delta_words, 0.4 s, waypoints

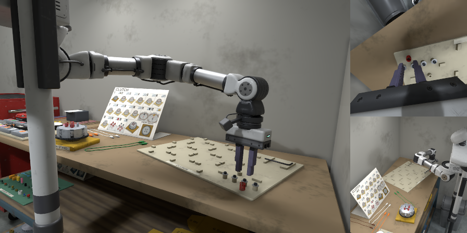R 204 228 592, -1 100 1, -68 -1 74, 25. Base. Camera 299, 1 14 99, 100 -4 0

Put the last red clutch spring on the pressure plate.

R left 3 down 39 tipright 1 B500500500
